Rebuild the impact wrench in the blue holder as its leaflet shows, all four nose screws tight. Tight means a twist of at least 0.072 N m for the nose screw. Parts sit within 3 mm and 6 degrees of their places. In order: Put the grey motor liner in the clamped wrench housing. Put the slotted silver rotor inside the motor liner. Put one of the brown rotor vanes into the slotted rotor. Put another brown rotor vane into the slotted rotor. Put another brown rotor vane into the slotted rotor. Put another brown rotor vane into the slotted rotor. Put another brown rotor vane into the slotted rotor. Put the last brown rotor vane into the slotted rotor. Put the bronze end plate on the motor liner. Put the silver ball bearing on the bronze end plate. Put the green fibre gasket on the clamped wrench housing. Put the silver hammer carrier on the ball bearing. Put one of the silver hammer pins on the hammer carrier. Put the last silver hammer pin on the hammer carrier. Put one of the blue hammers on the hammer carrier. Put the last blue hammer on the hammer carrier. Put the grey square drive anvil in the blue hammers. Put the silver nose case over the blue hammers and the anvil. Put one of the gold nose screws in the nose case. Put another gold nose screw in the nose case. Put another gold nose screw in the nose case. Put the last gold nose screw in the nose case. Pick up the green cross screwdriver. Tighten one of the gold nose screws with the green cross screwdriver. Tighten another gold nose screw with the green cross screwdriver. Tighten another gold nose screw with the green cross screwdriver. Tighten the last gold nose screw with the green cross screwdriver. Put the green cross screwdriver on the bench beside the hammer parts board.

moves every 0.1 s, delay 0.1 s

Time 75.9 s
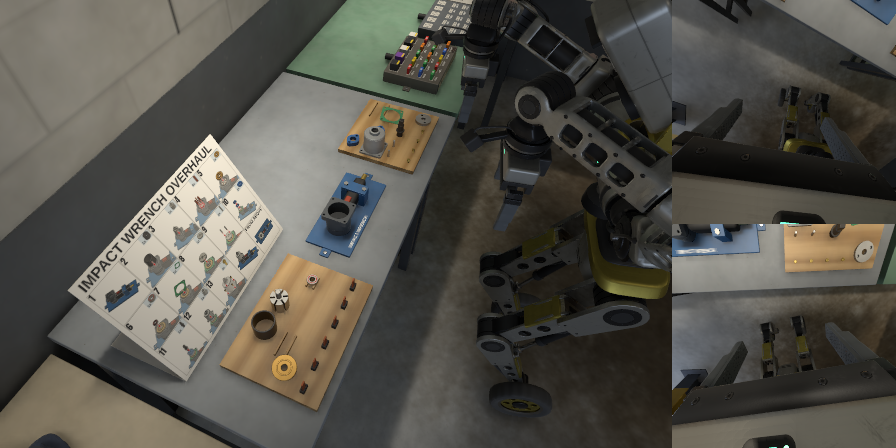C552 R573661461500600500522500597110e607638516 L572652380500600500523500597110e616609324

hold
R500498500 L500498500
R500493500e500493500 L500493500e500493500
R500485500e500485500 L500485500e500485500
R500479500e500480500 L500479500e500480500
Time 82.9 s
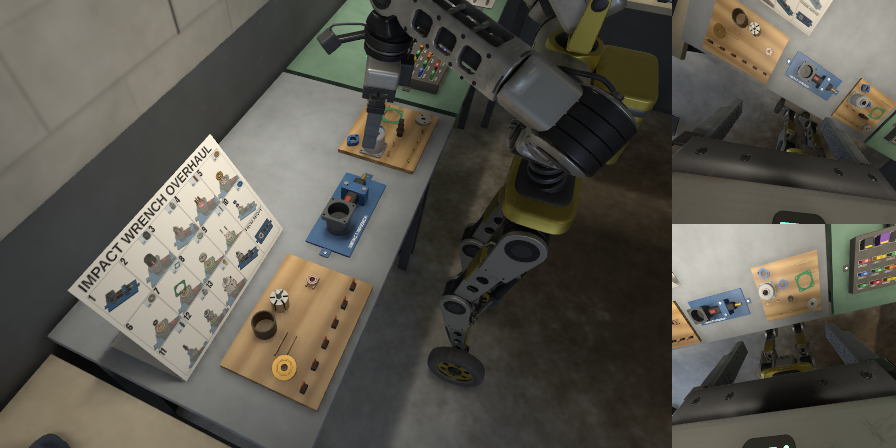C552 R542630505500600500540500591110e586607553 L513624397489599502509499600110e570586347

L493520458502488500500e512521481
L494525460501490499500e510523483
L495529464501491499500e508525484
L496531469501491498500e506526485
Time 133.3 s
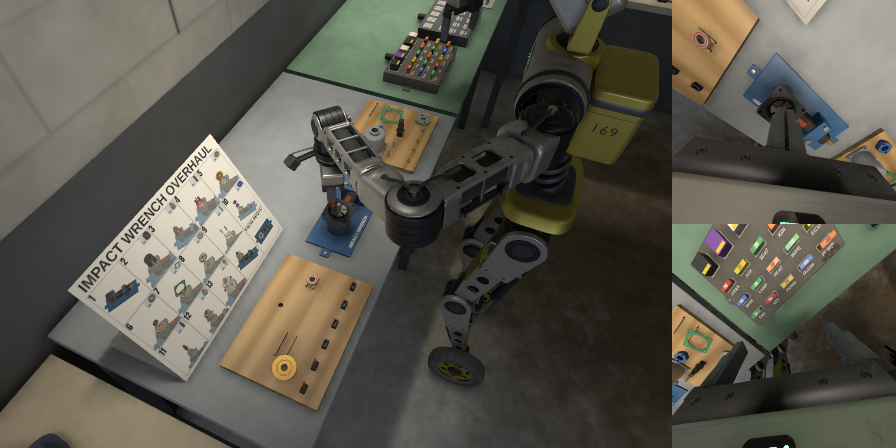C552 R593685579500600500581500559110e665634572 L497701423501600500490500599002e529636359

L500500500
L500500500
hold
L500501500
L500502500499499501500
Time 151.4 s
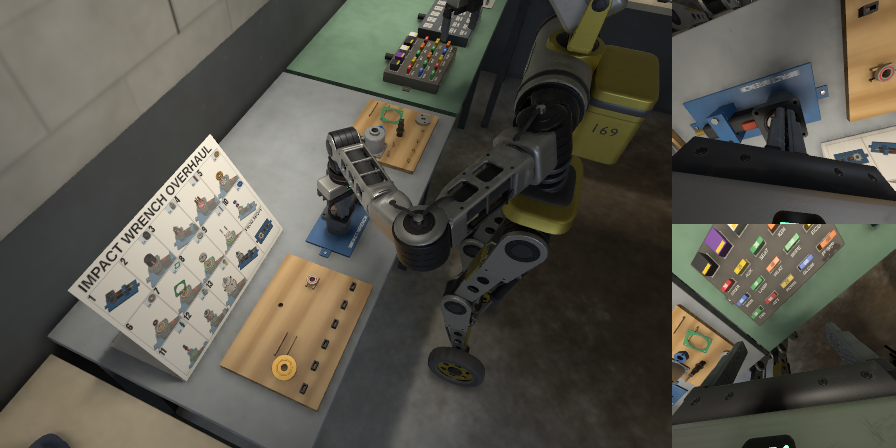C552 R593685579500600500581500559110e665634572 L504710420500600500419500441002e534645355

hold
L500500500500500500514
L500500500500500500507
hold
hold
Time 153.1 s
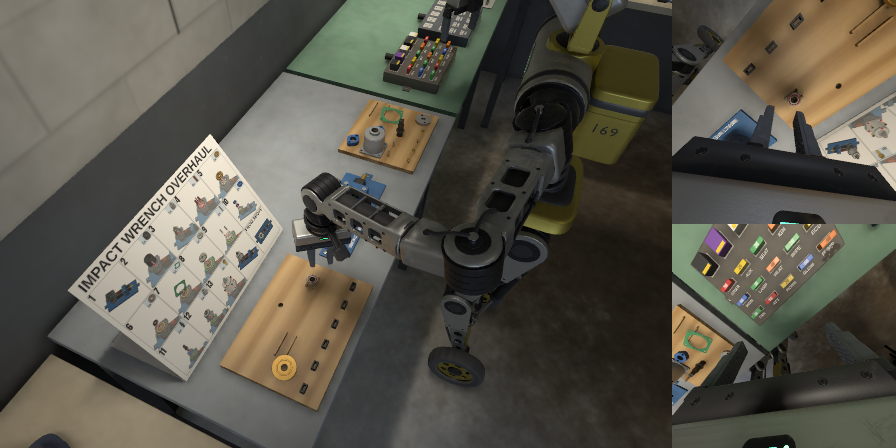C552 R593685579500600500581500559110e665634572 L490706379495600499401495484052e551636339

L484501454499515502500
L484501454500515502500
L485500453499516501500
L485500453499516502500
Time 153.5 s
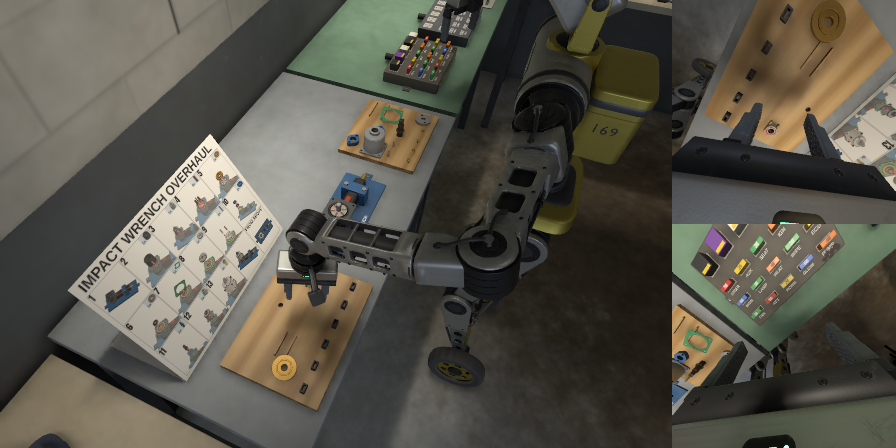C552 R593685579500600500581500559110e665634572 L483707358493600500401493507059e554635337

L484501454499516502500
L485501454499515501500
L486507459499514501500
L489517466499512502500
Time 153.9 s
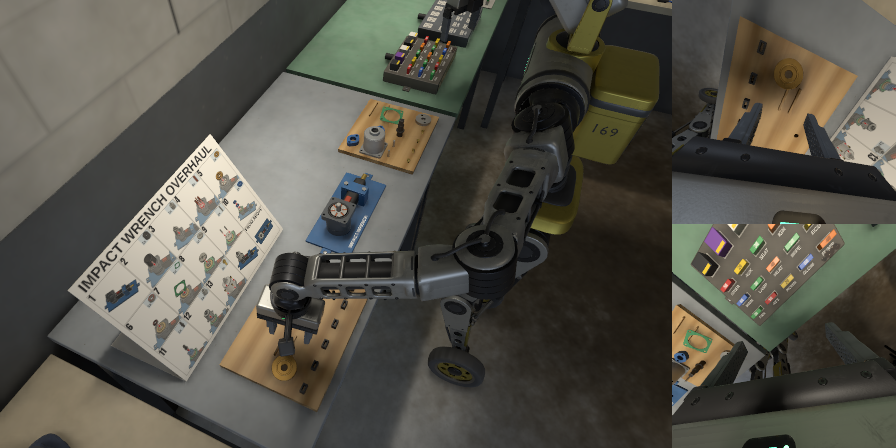C552 R593685579500600500581500559110e665634572 L476707337491600501405491530059e550637339

L493523478499508501500
L496522491
L499515498e495502504
L500507500
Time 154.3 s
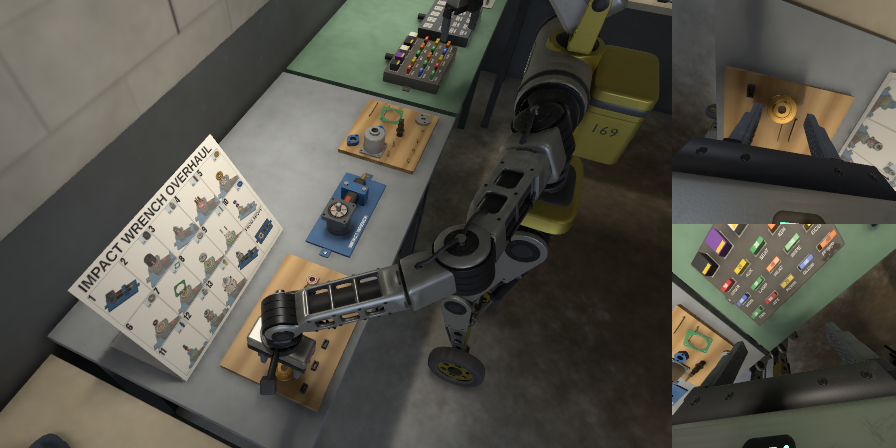C552 R593685579500600500581500559110e665634572 L473716329490600502408490539059e546641343

hold
hold
hold
L500507502
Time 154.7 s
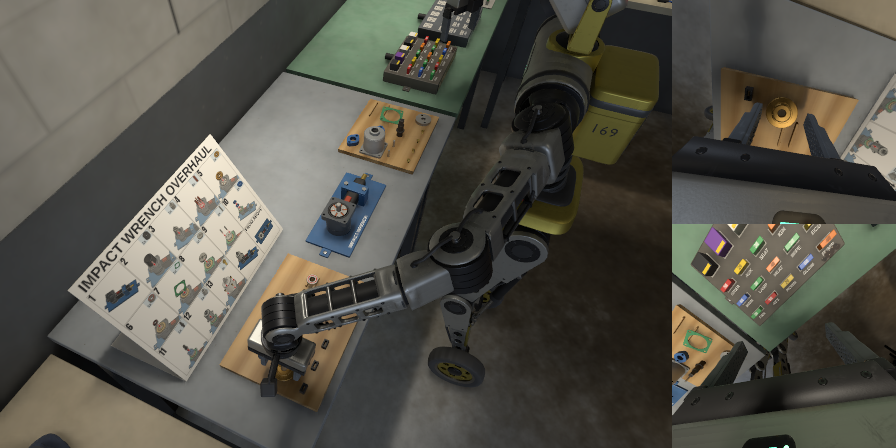C552 R593685579500600500581500559110e665634572 L473717329490599501408490539059e546641343

L500514503499500500500
L500516504
L500514503
L500508501
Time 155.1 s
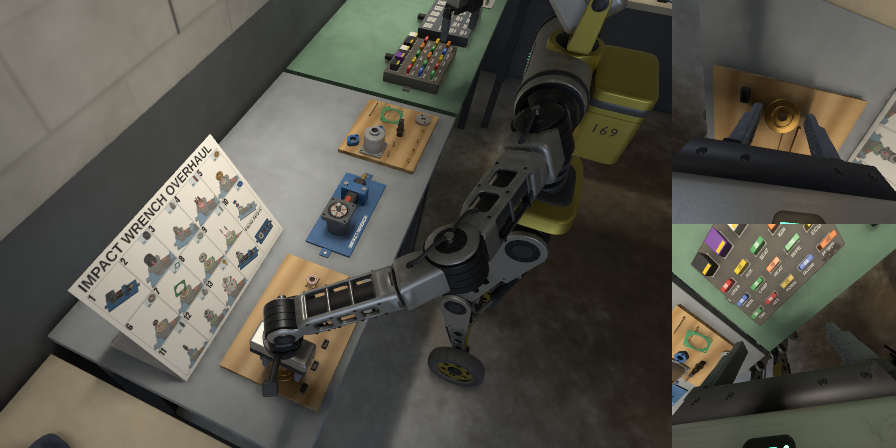C552 R593685579500600500581500559110e665634572 L473724331490599501408491539059e544643344

hold
hold
L500500501500500500483
hold
hold
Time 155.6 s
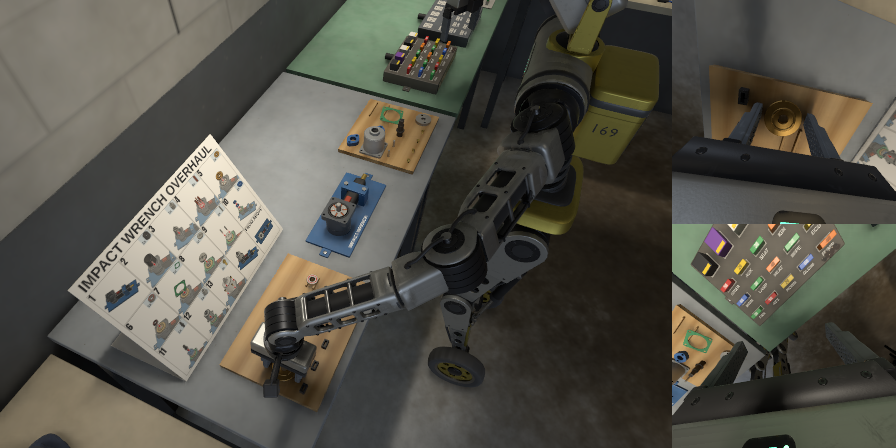C552 R593685579500600500581500559110e665634572 L473724331490600501408491539058e544643344

hold
L500498500
L500491500
L501484503
L505482517499500500500
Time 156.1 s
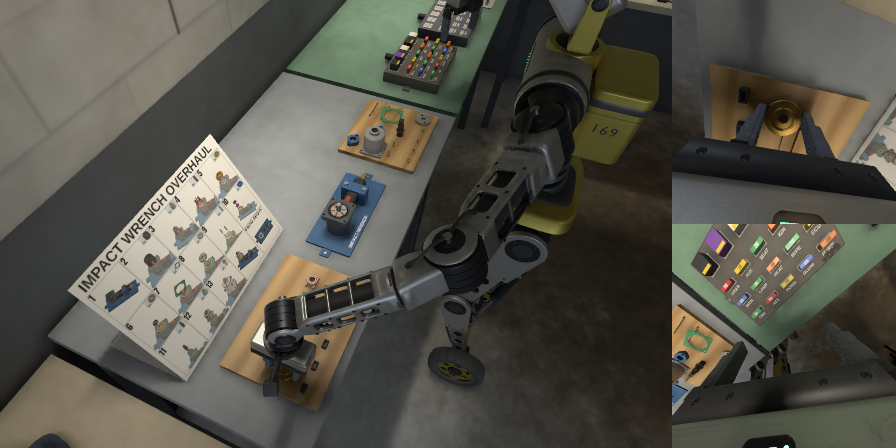C552 R593685579500600500581500559110e665634572 L473722331490599501408491539049e546642343

L509484531498500500500
L512487541497500500500
L514489545498500499500
L514490546498500499500
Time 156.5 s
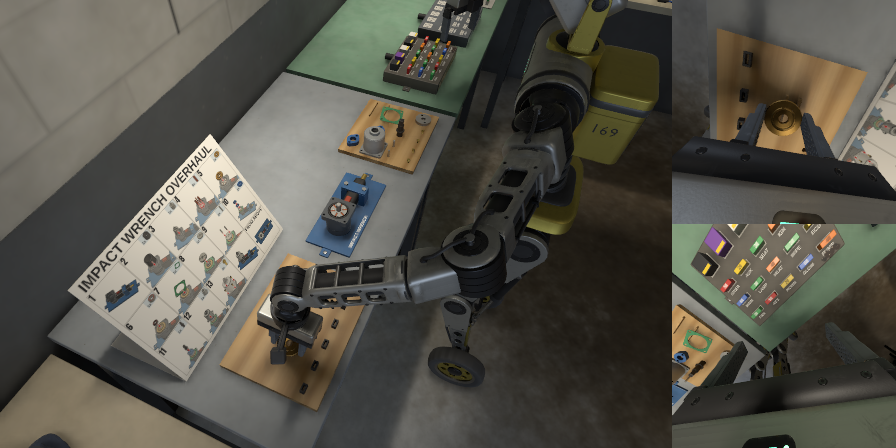C552 R593685579500600500581500559110e665634572 L477715346490599497408492539049e551637339

L513490547498500499500
L513490547497500500500
L514490547497501500500
L514489546498501499500
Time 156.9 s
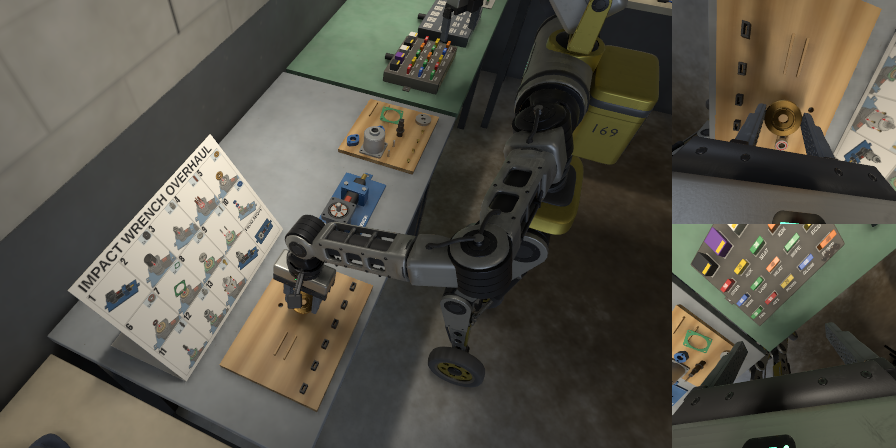C552 R593685579500600500581500559110e665634572 L484711366490599492409494540049e551637339

L513490546498500499500
L513491547497500499500
L514490547497500500500e481503514
L514490546497500500500e480502516
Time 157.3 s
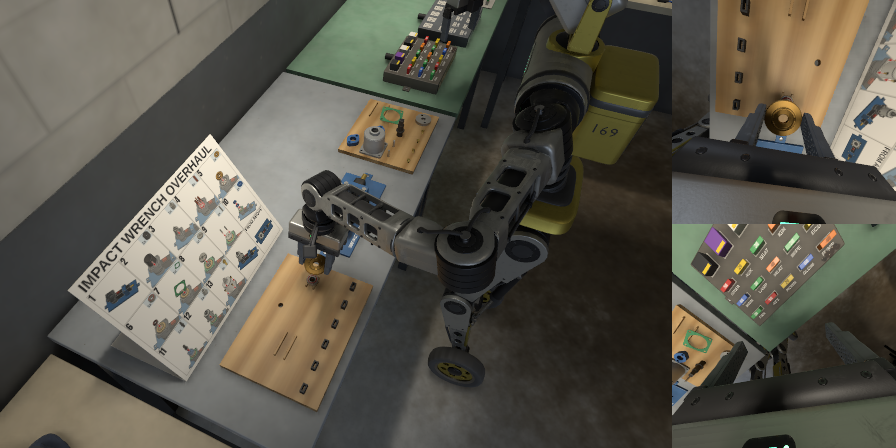C552 R593685579500600500581500559110e665634572 L490706387491599488409496541049e544639344

L514489546e477506522
L514490547498500499500
L513491546497500499500
L512492543497500500500
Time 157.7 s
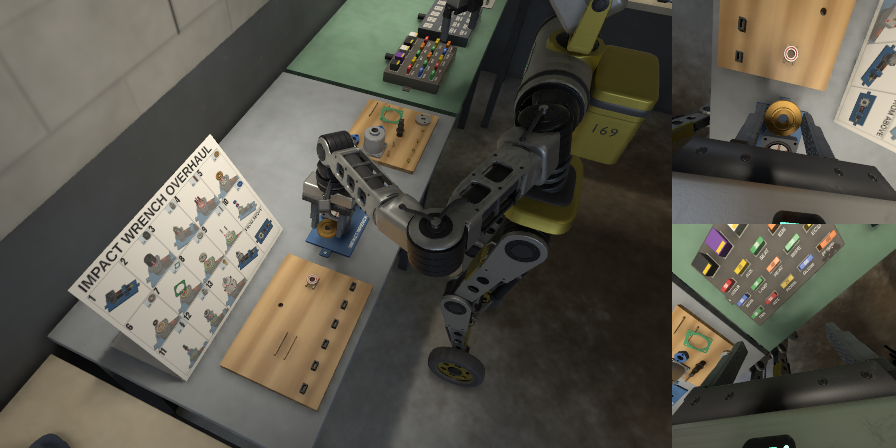C552 R593685579500600500581500559110e665634572 L496702408491598484409498541049e533642355

L511493538498500500500
L508501525
L504508513
L502507505500501500500
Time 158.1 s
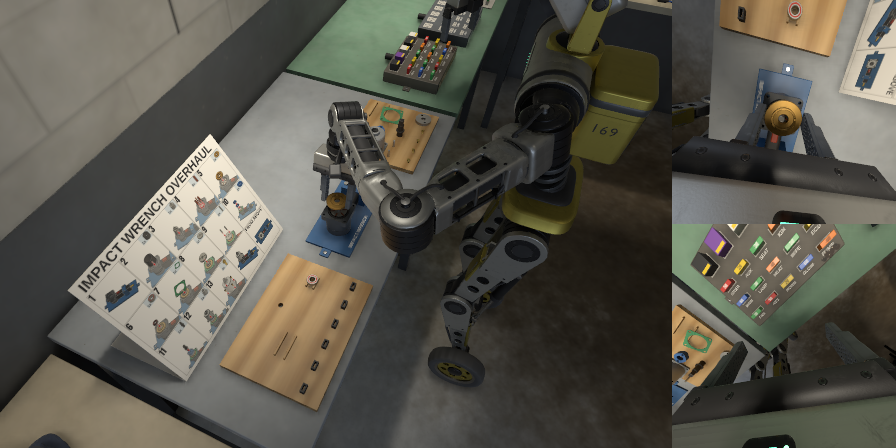C552 R593685579500600500581500559110e665634572 L500701422491598481409500541049e527645364

hold
L500500500
hold
hold
L501502500500500499500
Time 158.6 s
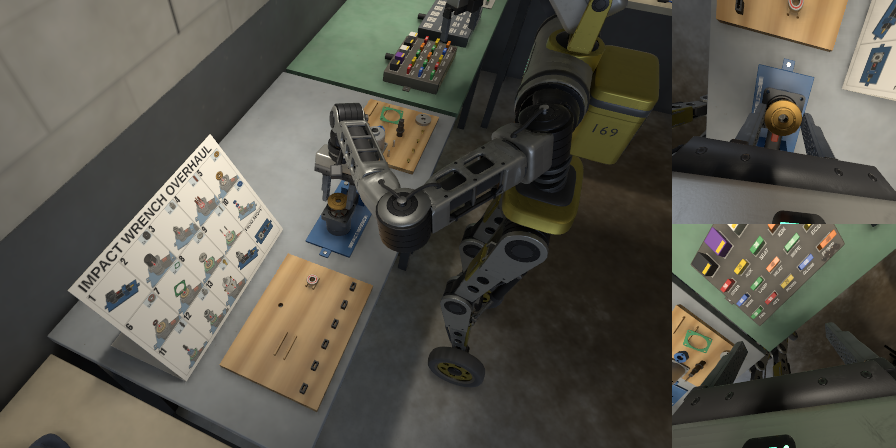C552 R593685579500600500581500559110e665634572 L500702422491598481409499541049e527645364

L501503501
L501504501
L501505500
L500507500
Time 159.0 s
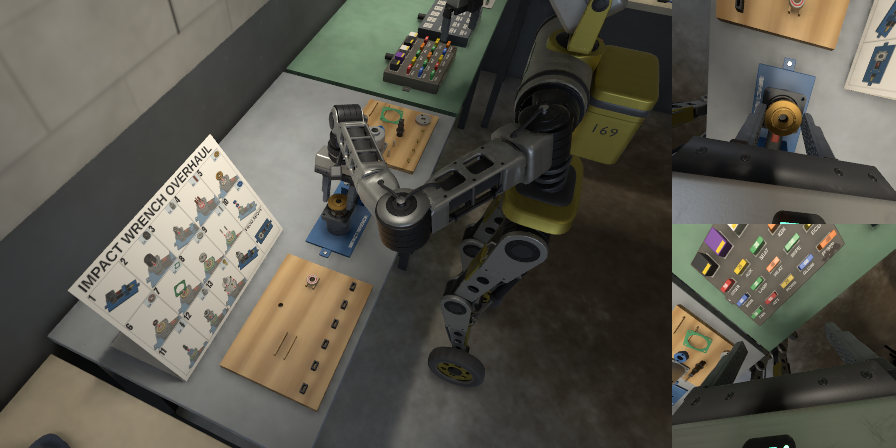C552 R593685579500600500581500559110e665634572 L501704423492598481409500541049e527646364

L500509500
L500511500
L500511500
L500507500
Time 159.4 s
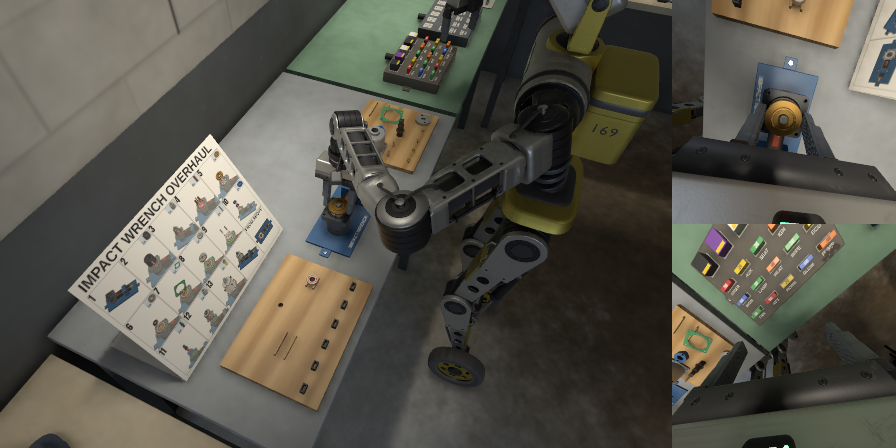C552 R593685579500600500581500559110e665634572 L501708422492598481409500541049e527647365

hold
hold
L500501500500500500514
L500501500500500500506
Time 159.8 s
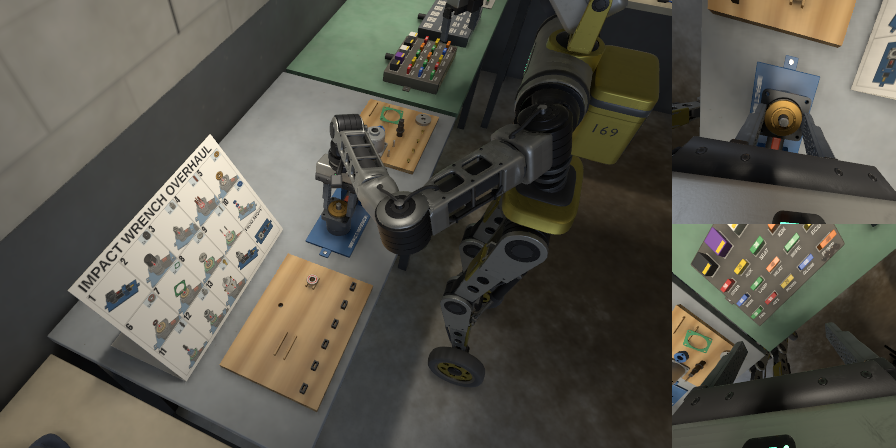C552 R593685579500600500581500559110e665634572 L501709423492598482409500541053e528647365

hold
hold
L500497499
L499489497
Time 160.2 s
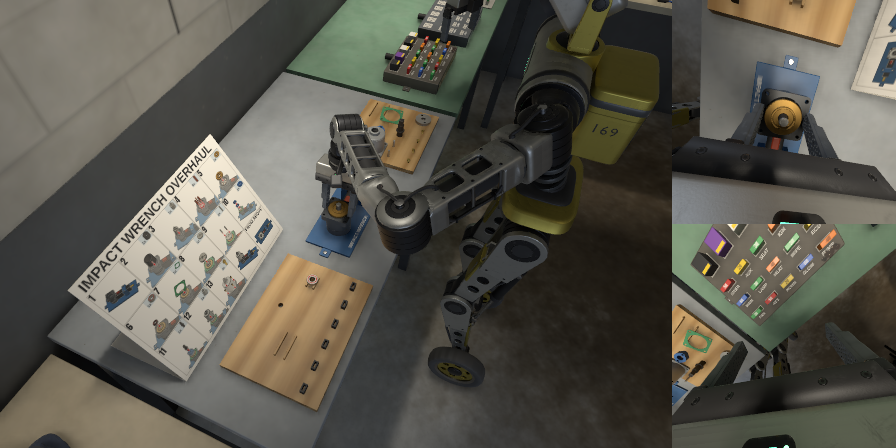C552 R593685579500600500581500559110e665634572 L501709422492598481409500541055e528647364

L495486488502500499500
L491490475504500498500
L487495464505500498500
L486499459505500498500
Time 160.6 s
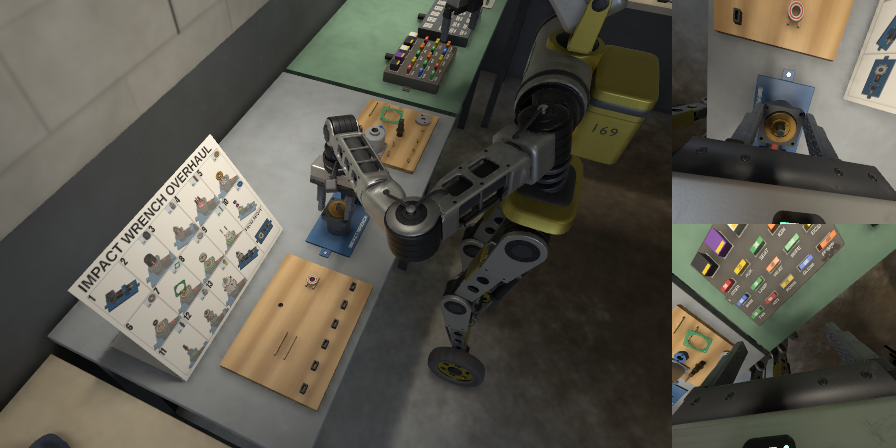C552 R593685579500600500581500559110e665634572 L497704412494599486409500541055e533644356

L485500458505500498479
L485500458505500497500
L485501458506500497500
L485503458506499498500
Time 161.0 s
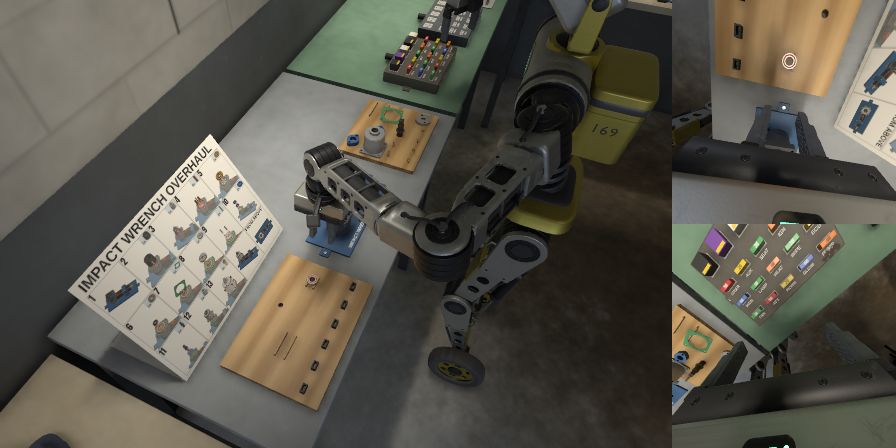C552 R593685579500600500581500559110e665634572 L490704394498600495409500541034e542640346

L487511465504499499500
L491523478503500499500
L496528488
L499524496
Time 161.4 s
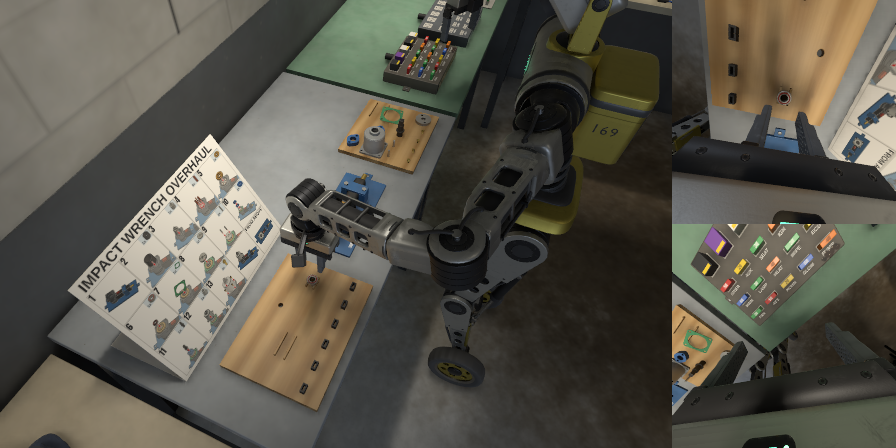C552 R593685579500600500581500559110e665634572 L486713383500600500409500541034e544641344

L500515499
L500506500
hold
hold
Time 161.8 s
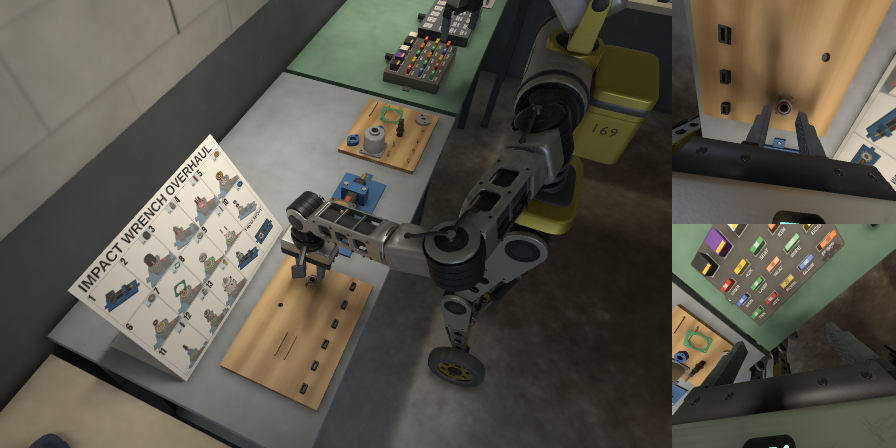C552 R593685579500600500581500559110e665634572 L486717382500600500409500541034e544642344

hold
L500506500
L500513500
L500516500
L500513500
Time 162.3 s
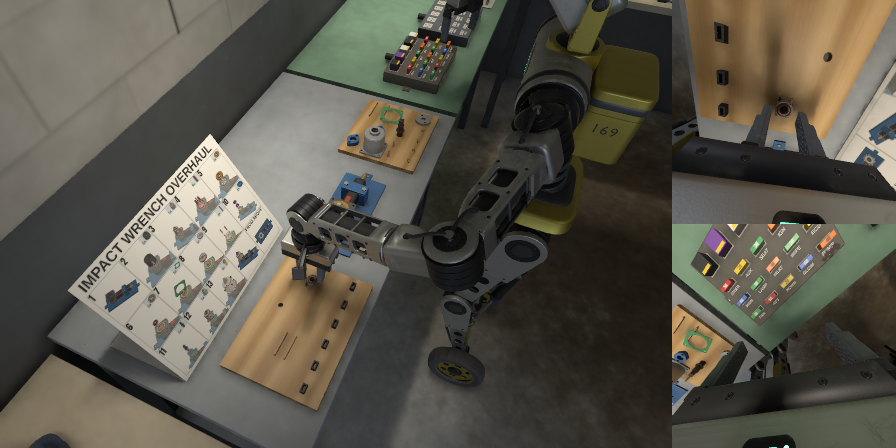C552 R593685579500600500581500559110e665634572 L486721383500600500409500541034e543643345

L500507500
hold
hold
L500500500500500500483
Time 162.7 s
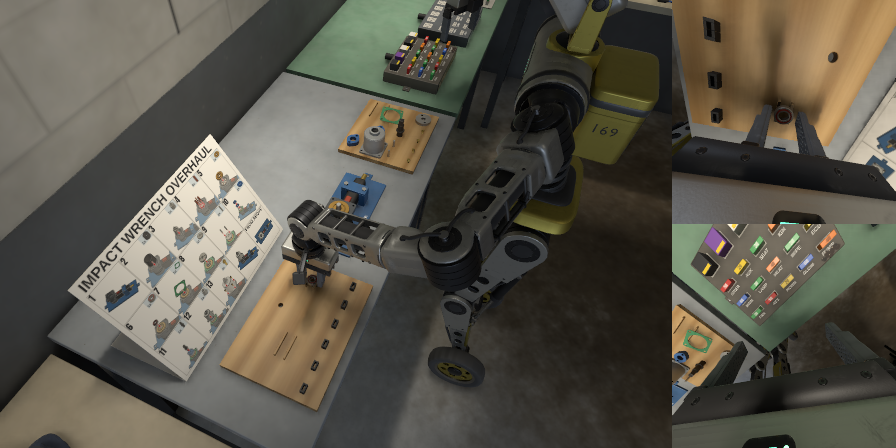C552 R593685579500600500581500559110e665634572 L486723383500600500409500541034e543644345

hold
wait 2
L500499500
L500493500
L500484500
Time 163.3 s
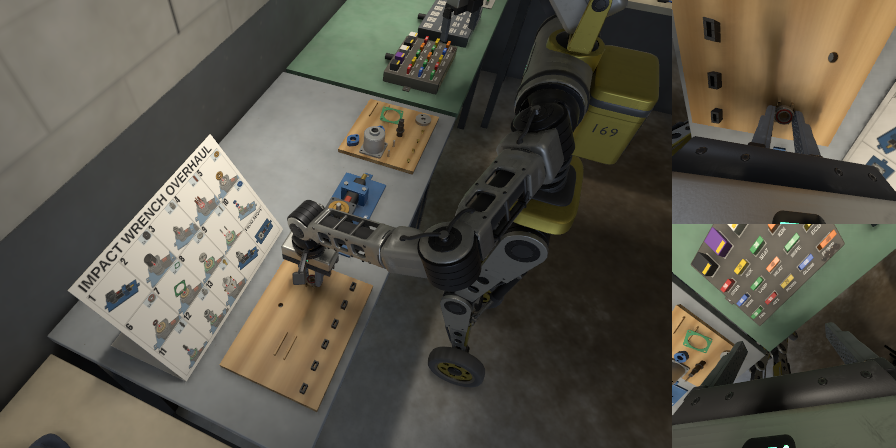C552 R593685579500600500581500559110e665634572 L486723382500600500409500541025e543643345

L501474502
L503467506
L508471521
L513479536e492497506
